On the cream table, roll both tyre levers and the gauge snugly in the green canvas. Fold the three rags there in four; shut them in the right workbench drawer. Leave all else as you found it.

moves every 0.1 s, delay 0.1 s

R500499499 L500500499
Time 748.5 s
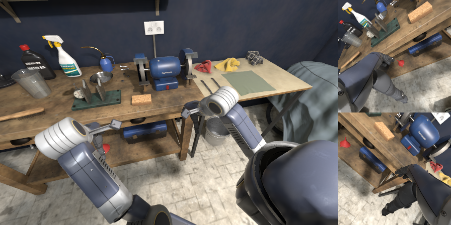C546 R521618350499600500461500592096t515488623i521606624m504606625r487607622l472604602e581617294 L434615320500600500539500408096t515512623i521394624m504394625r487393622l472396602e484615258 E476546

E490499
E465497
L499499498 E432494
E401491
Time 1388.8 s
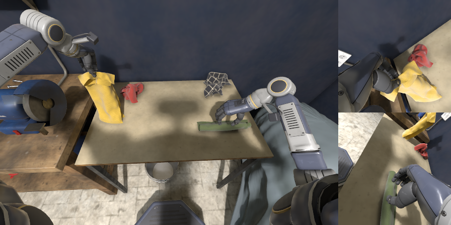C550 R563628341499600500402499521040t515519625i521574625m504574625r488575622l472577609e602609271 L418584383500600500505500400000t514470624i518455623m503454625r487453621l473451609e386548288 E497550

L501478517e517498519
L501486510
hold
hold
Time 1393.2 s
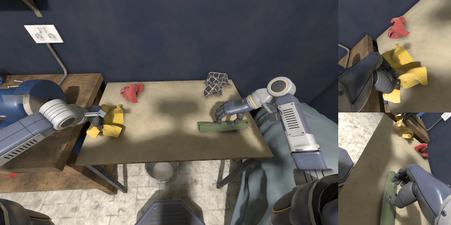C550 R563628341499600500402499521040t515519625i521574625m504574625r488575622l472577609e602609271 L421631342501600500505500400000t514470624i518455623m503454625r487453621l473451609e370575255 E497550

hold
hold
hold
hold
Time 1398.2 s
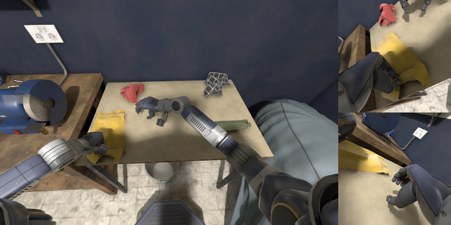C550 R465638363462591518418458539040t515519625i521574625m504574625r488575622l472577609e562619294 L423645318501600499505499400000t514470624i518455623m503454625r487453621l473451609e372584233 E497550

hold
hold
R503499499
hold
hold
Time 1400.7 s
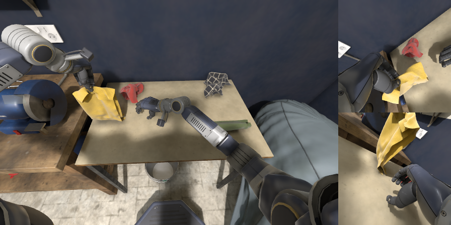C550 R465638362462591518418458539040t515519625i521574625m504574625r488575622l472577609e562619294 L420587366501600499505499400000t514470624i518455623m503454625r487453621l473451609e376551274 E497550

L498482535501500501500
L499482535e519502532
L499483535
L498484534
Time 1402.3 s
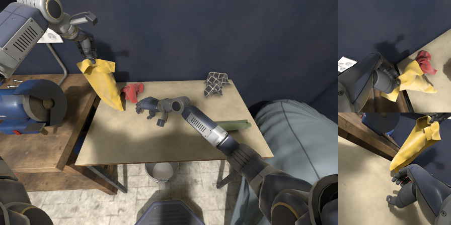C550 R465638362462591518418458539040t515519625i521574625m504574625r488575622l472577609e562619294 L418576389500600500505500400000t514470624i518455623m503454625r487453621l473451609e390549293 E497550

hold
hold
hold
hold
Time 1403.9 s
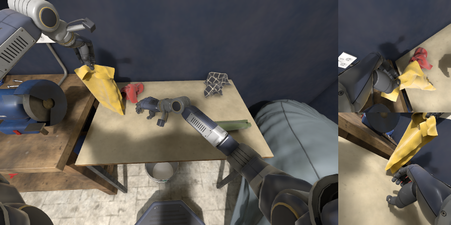C550 R465638362462591518418458539040t515519625i521574625m504574625r488575622l472577609e562619294 L420579376500600501505501400000t514470624i518455623m503454625r487453621l473451609e383550285 E497550

L503506476e490504486
L504508475e490504485
L504509474e490505484
L503509474e492505486
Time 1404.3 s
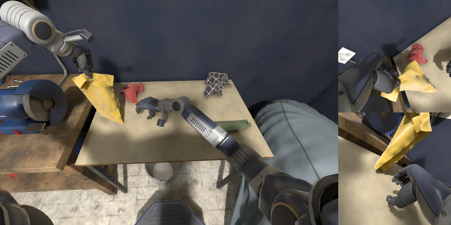C550 R465638362462591518418458539040t515519625i521574625m504574625r488575622l472577609e562619294 L420582367500600501505501400000t514470624i518455623m503454625r487453621l473451609e378552277 E497550

L503509475e492505485
L504509475
L504512475
L503514476
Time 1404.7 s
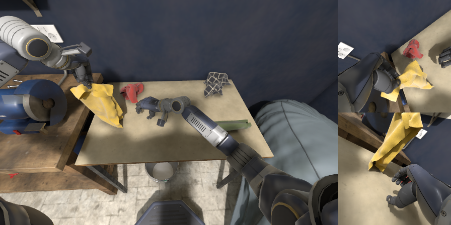C550 R465638362462591518418458539040t515519625i521574625m504574625r488575622l472577609e562619294 L421587356500600501505501400000t514470624i518455623m503454625r487453621l473451609e374555270 E497550

L503516477
L503516477
L503516477499500500500e495508485
L503516477e495507484
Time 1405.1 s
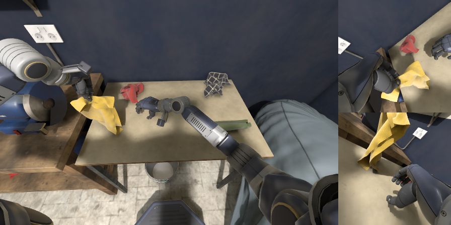C550 R465638362462591518418458539040t515519625i521574625m504574625r488575622l472577609e562618294 L422595345500600500505500400000t514470624i518455623m503454625r487453621l473451609e371559262 E497550

L503518477e496508484
L503521478e496511484
L503522479e497514483
L502522479e497514482
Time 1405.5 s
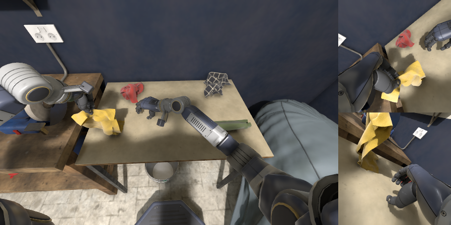C550 R465638363462591518418458539040t515519625i521574625m504574625r488575622l472577609e562619294 L423605336500600500505500400000t514470624i518455623m503454625r487453621l473451609e369565254 E497550

L503522479e498513483
L503523479e499514483
L502524481498500500500e500513486
L502526483497500500500e501514489
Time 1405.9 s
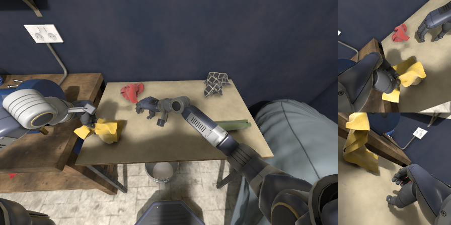C550 R465638363462591518418458539040t515519625i521574625m504574625r488575622l472577609e562619294 L423614329500600499505499400000t514470624i518455623m503454625r487453621l473451609e369570247 E497550

L503527483497500500500e501514489
L502527483497500500500e502512489
L503527483497500500500e502513489
L502527484497500500500e503513490
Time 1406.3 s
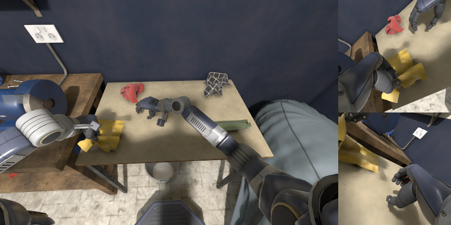C550 R465638363462591518418458539040t515519625i521574625m504574625r488575622l472577609e562619294 L424628320500600494505494400000t514470624i518455623m503454625r487453621l473451609e370576241 E497550

L502525486497500500500e502511491
L502521489497500500500
L502519490497500500500
L501519490497500500500
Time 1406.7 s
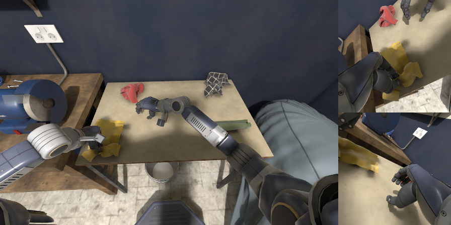C550 R465638363462591518418458539040t515519625i521574625m504574625r488575622l472577609e562619294 L424636316501599490505490401000t514470624i518455623m503454625r487453621l473451609e371580238 E497550

L501520489497500500500
L501518490497500500500
L501511494
hold
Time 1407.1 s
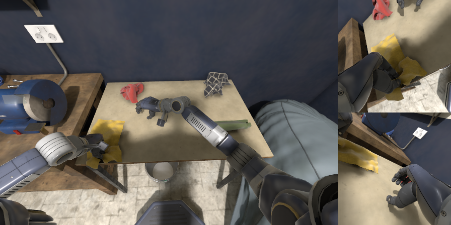C550 R465638363462591518418458539040t515519625i521574625m504574625r488575622l472577609e562619294 L425644312501599486505486401000t514470624i518455623m503454625r487453621l473451609e372583236 E497550

hold
hold
hold
R513497495499500498500 L501484506501502500500
R525494490498500496500 L502469513502504500500e494482514
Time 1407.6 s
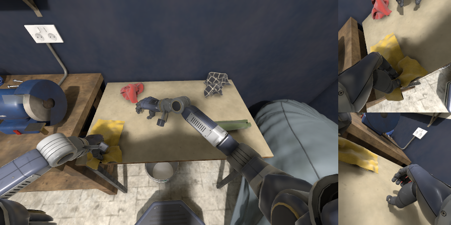C550 R469637361464592517417460539040t515519625i521574625m504574625r488575622l472577609e564619294 L425639315501599487503487401000t514470624i518455623m503454625r487453621l473451609e372582236 E497550

R530493488498500495500 L503464515503505500500e494478515
R530494488498500495500e517499494 L502464515503505500500
R529494489497500495500 L501464515502504500500
R529493489497499495500 L501465516502504500500
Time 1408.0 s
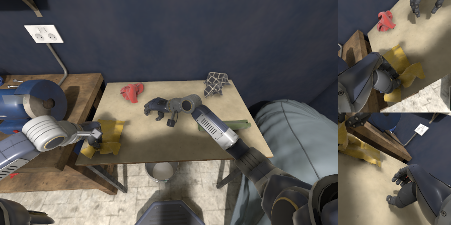C550 R481635356471595514415468541040t515519625i521574625m504574625r488575622l472577609e571619290 L425624322500600490496490401000t514470624i518455623m503454625r487453621l473451609e369573243 E497550

R529493489497499495500 L502465516503505500500
R529494489497500495500 L503465515503505500500
R529495490498500496500 L509467515502507500500e500482519
R529495492499499497500 L516470515502509500500e501483523
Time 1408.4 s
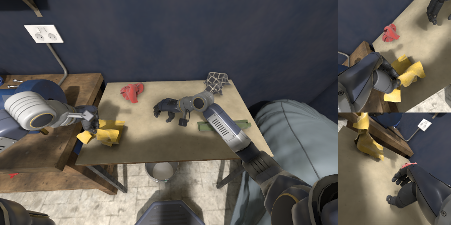C550 R493633352476597511413474541040t515519625i521574625m504574625r488575622l472577609e576620286 L427611328499600493488493401000t514470624i518455623m503454625r487453621l473451609e369566249 E497550

R529496493499498498500 L520472515502510499500e503487525
R529496494499498498500 L520473515501510499500
R529495494499499498500 L519472515501510500500
R529496494499499498500 L519472515502510500500
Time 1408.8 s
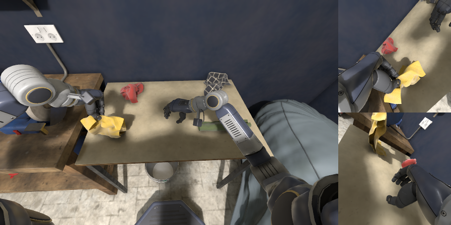C550 R505631349479597509411477540040t515519625i521574625m504574625r488575622l472577609e581620281 L435599335499600495473495404000t514470624i518455623m503454625r487453621l473451609e371560260 E497550

R529496493499499498500e513497492 L519472515502510499500
R529495493499499498500 L519472515502510499500
R529495494499499498500 L520472515502510499500e510488524
R529496494499498498500 L519472515502510499500e511487523
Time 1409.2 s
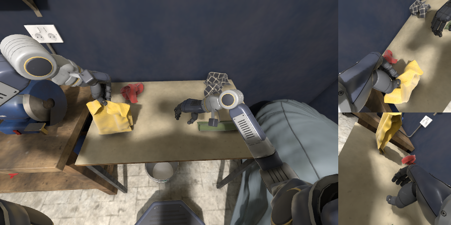C550 R518629347481598508410480539040t515519625i521574625m504574625r488575622l472577609e586620277 L444587342500600498458498409000t514470624i518455624m503454625r487453621l473451609e374555271 E497550

R529496494 L519472515502511500500
R529496494499499498500 L520474514502511500500
R529497494499498498500 L527483509501512499500
R530498494499498498500 L533493504500514499500
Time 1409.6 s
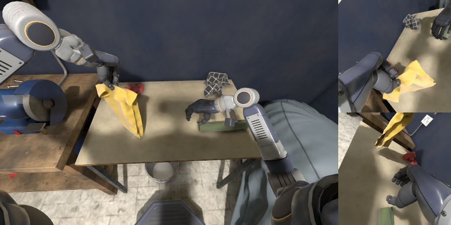C550 R530628344484598507409482536040t515519625i521574625m504574625r488575622l472577609e590619273 L453576348500600500443500418000t514470624i518455624m503454625r487453621l473451609e380552281 E497550

R530498494499498498500 L536498501500516500500e517500525
R530498494499498497500 L536498501501516500500e519497524
R530498494499497497500 L536497501501516500500
R529498494499497498500 L536497501500516500500
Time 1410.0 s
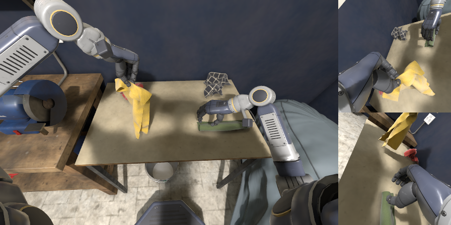C550 R544627342487599505407486533040t515519625i521574625m504574625r488575622l472577609e594617269 L469576349500600500425500434000t514470624i518455624m503454625r487453621l473451609e388551292 E497550

R529498495499498498500 L536497501500516500500
R529498495499498498500e511491496 L536498501500516499500e526501523
R529498494499498497500 L536498500500516499500
R528499494499498497500 L536497500501515500500
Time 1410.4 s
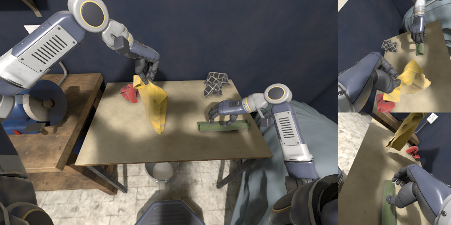C550 R558627339491600503405490530040t515519625i521574625m504574625r488575622l472577609e598614267 L487575350500600500410500457000t515470624i518455624m503454625r487453621l473451609e399552302 E497550

R523499495 L535498501501514500500
R517499497 L534499501500512500500
R514499498 L533500501500511499500e530498515
R513499497 L532499501500511499500
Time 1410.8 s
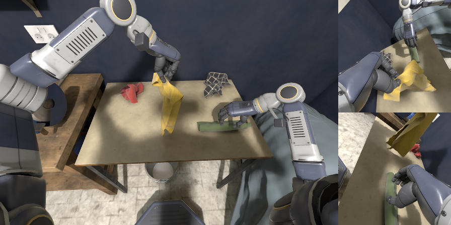C550 R565627338491600503405491530040t515519625i521574625m504574625r488575622l472577609e600613265 L500575351500600500404500472000t515470624i518455624m503454625r487453621l473451609e413552310 E497550

R513499497 L532499500501511500500
R513499497 L533499500501511500500
R514499497 L533500501500511500500
R513499497 L531500501500511500500e535498507
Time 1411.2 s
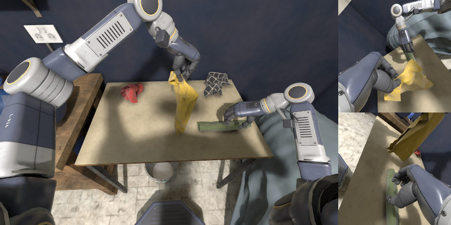C550 R572627337491600503405491530040t515519625i521574625m504574625r488575622l472577609e601612264 L517575351500600499400500491000t515470624i518455624m503454625r487453621l473451609e428552315 E497550

R507499498 L518499499
L505498498501502499500
L498499499
hold
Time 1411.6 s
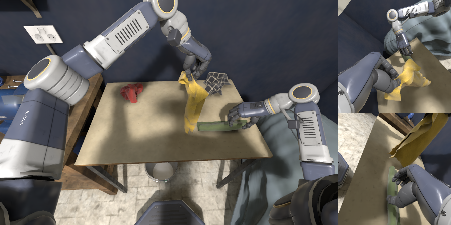C550 R573627337491600503405491530040t515519625i521574625m504574625r488575622l472577609e601612263 L520575352500600500400500495000t515470624i518455624m503454625r487453621l473451609e433552315 E497550

R499500499
hold
hold
hold
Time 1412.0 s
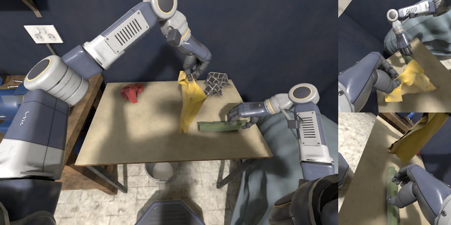C550 R574627337491600503405491530040t515519625i521574625m504574625r488575622l472577609e601612263 L520575352501600500400501495000t515470624i518455624m503454625r487453621l473451609e433552315 E497550

hold
hold
hold
R498499499 L498499498
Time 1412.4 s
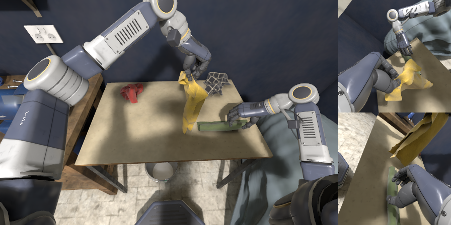C550 R574627337491600503405491530040t515519625i521574625m504574625r488575622l472577609e601612263 L520575352501600500400501495000t515470624i518455624m503454625r487453621l473451609e433552315 E497550

L497499499
R498499499
hold
hold
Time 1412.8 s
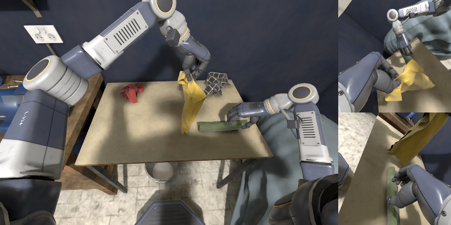C550 R573627337491600503405491530040t515519625i521574625m504574625r488575622l472577609e601612263 L520575352501600500400501495000t515470624i518455624m503454625r487453621l473451609e432552315 E497550

hold
hold
hold
hold
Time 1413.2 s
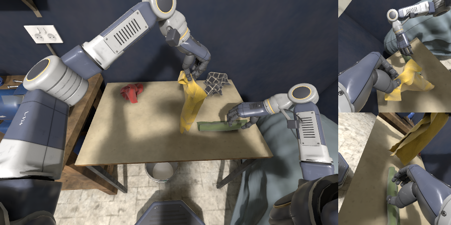C550 R573627337491600503405491530040t515519625i521574625m504574625r488575622l472577609e601612263 L520575352501600500400501495000t515470624i518455624m503454625r487453621l473451609e432552315 E497550

hold
hold
hold
hold
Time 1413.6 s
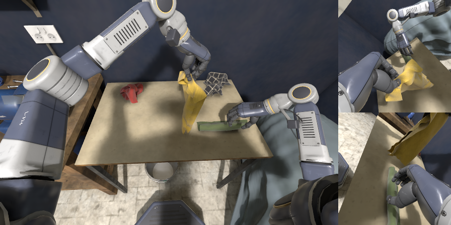C550 R573627337491600503405491530040t515519625i521574625m504574625r488575622l472577609e601612263 L520575352501600500400501495000t515470624i518455624m503454625r487453621l473451609e432552315 E497550

hold
L490502497
L481504497
L477505497
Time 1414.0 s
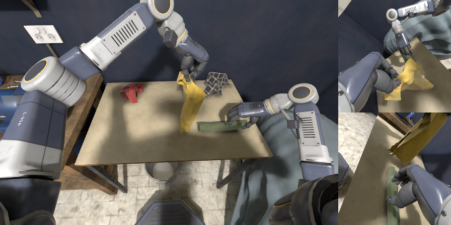C550 R573627337491600503405491530040t515519625i521574625m504574625r488575622l472577609e601612263 L516576351501600500400501495000t515470624i518455624m503454625r487453621l473451609e428553315 E497550

L477505497499500501500
L478505497e484503496
L479505497e484503496
L478507497e481506494
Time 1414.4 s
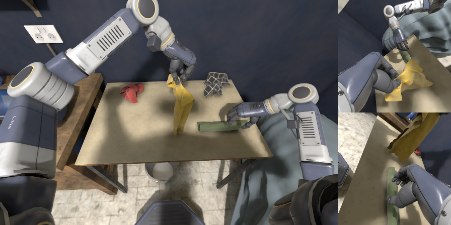C550 R573627337491600503405491530040t515519625i521574625m504574625r488575622l472577609e601612263 L506579351500600500400500495000t515470624i518455624m503454625r487453621l473451609e421555313 E497550

L477509497
L476510498
L476511498
L476511497
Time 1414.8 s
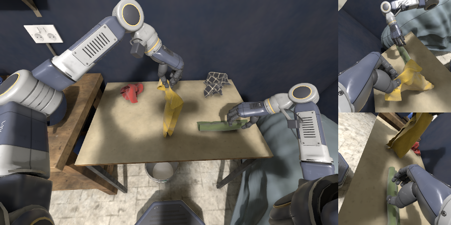C550 R573627337491600503405491530040t515519625i521574625m504574625r488575622l472577609e601612263 L496583350500600499400500495000t515470624i518455624m503454625r487453621l473451609e413559310 E497550

L477511497
L476513497500500501500e483508491
L475516498e484508491
L475517498500500501500e484510490
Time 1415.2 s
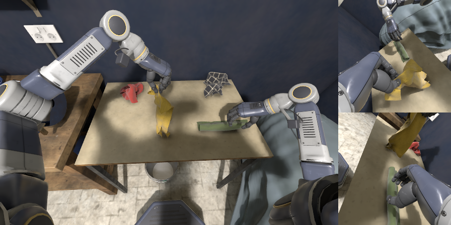C550 R573627337491600503405491530040t515519625i521574625m504574625r488575622l472577609e601612264 L485590350499600499400499495000t515470624i518455624m503454625r487453621l473451609e405564306 E497550

L475518497500500502500
L475518497500500502500
L475518497500500502500
L474520497500500502500
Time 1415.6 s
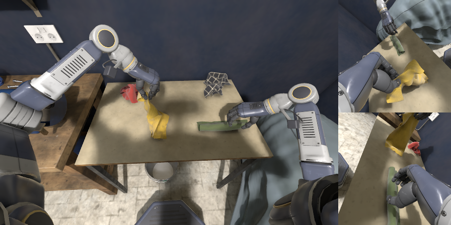C550 R573627337491600503405491530040t515519625i521574625m504574625r488575622l472577609e601612263 L476597349496600500400496495000t515470624i518455624m503454625r487453621l473451609e398569301 E497550

L474522498500500503500
L474523498499500503500e488509488
L474523497499500503500e488506488
L474523497500500503500
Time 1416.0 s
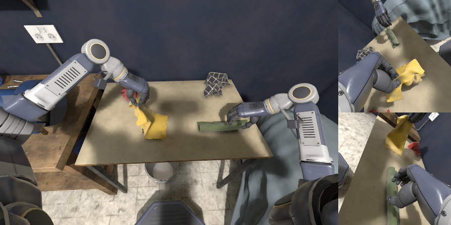C550 R573627337491600503405491530040t515519625i521574625m504574625r488575622l472577609e601612263 L463609348492600499400492495000t515470624i518455624m503454625r487453621l473451609e392573296 E497550

L474523498500500503500
L473523498500500504500
L473523497500500504500
L474524497500500503500
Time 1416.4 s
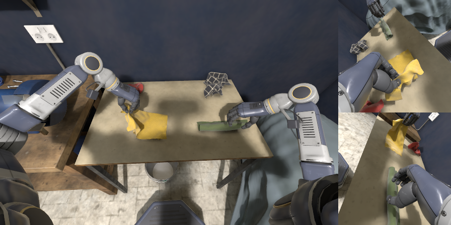C550 R573627337491600503405491530040t515519625i521574625m504574625r488575622l472577609e601612264 L451619348487599499401487495000t515470624i518455624m503454625r487453621l473451609e388578290 E497550

L474524498500500503500e493507489
L474523498500500503500e493506489
L474523498500500503500e494507489
L476522497500500503500
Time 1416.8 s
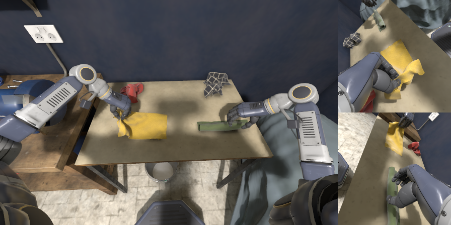C550 R573627337492600503405491530040t515519625i521574625m504574625r488575622l472577609e602612264 L440630348482598499402482495000t515470624i518455624m503454625r487453621l473451609e385582285 E497550

L479519498500500503500
L480518498500500504500
L479519498500500504500
L479519498500500503500
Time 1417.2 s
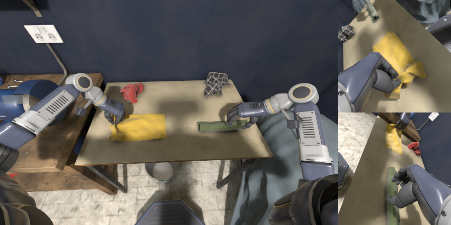C550 R573627337492600503405491530040t515519625i521574625m504574625r488575622l472577609e601612264 L432637347478598498403478495000t515470624i518455624m503454625r487453621l473451609e383585281 E497550

L481517498500500503500
L488510498
hold
hold
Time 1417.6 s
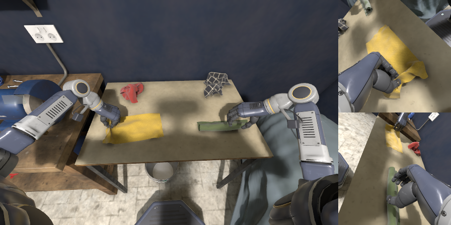C550 R573627337492600503405491530040t515519625i521574625m504574625r488575622l472577609e602612264 L426642347475597498403475495000t515470624i518455624m503454625r487453621l473451609e383586280 E497550

hold
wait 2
L501499499
hold
hold
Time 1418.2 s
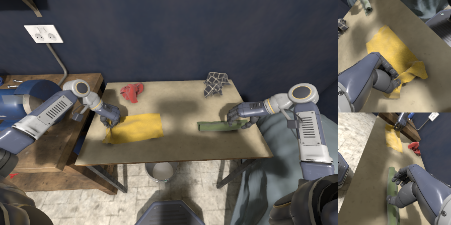C550 R573627337492600503405491530040t515519625i521574625m504574625r488575622l472577609e602612264 L426642347475597498403475495000t515470624i518455624m503454625r487453621l473451609e383586280 E497550

hold
L507490500e500493504
L513480501e501488508
L515477502500499500500e502489509
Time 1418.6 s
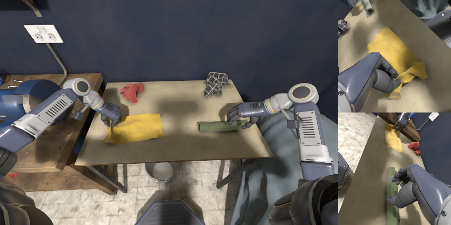C550 R573627337492600503405491530040t515519625i521574625m504574625r488575622l472577609e602612264 L430637347475597498403475495000t515470624i518455624m503454625r487453621l473451609e383584281 E497550

L515478502e502490508
L516484502500499501500
L518490502500499502500
L519493502500499502500
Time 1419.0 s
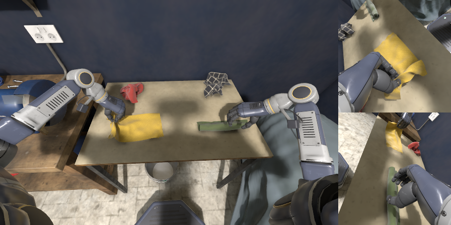C550 R573627337492600503405491530040t515519625i521574625m504574625r488575622l472577609e602612264 L436631348474597498404474493000t515470624i518455624m503454625r487453621l473451609e385580286 E497550

L519492502500499503500
L519492502500500503500
L519494502500500503500
L519499502500499504500e512491516
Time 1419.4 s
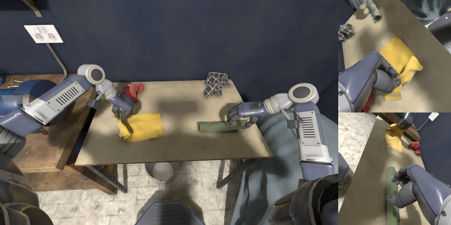C550 R573627337492600503405491530040t515519625i521574625m504574625r488575622l472577609e601612264 L445628350470595497405470493000t515470624i518455624m503454625r487453621l473451609e389578291 E497550

L520505502500498505500
L520507503500498505500
L520508503500499505500
L520508502500499505500
